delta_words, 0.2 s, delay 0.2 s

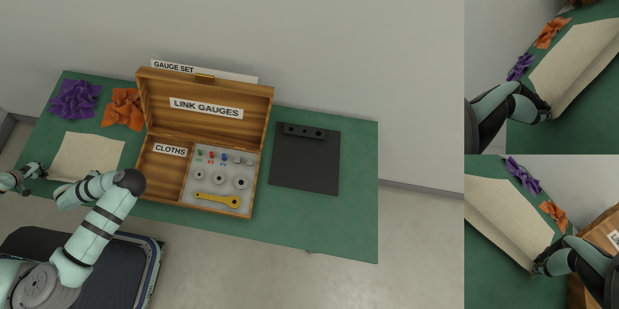R -540 1069 291, 0 100 0, 19 0 98, 0, tips 13 37 105, 17 46 106, 2 39 106. L -774 1069 327, 0 100 0, -19 0 -98, 0, tips 13 -33 105, 19 -41 105, 4 -38 104. Base. Camera 1107, 0 93 36, 100 0 0

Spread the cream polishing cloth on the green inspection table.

R right 4 up 27 away 18 tipaway 0t503527486i499479490m503490494 L right 3 up 26 away 20 tipaway 0t503471485i496520490m500507496 B500500500
